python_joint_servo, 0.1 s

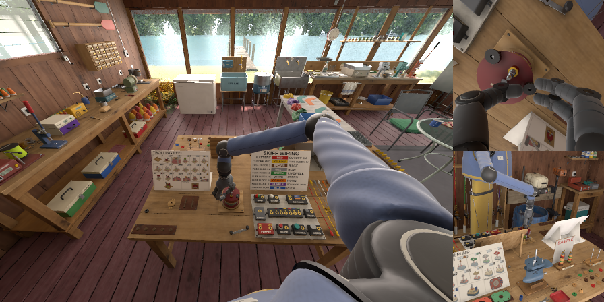R joints 78 43 -105 106 -70 -15 46, 669 -237 105, 0 0 -100, -26 96 0, 18, tips 0 -21 159, 15 19 160, -15 20 161. Torso joints 920. Base. Camera 137 -40 935, 72 -28 -63, -37 -93 0
arm.servo_j([1.369, 0.754, -1.839, 1.847, -1.217, -0.253, 0.801])
arm.gripper.move(0.018)
arm.move_thumb(0.000, -0.021, 0.159)
arm.move_index(0.015, 0.019, 0.160)
arm.move_middle(-0.015, 0.020, 0.161)
torso.move(0.920)
base.move(0.000, 0.000, 0.000)

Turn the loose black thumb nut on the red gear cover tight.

arm.servo_j([1.391, 0.748, -1.872, 1.847, -1.198, -0.242, 0.378])
arm.gripper.move(0.020)
arm.move_thumb(0.000, -0.022, 0.159)
arm.move_index(0.015, 0.021, 0.160)
arm.move_middle(-0.015, 0.021, 0.161)
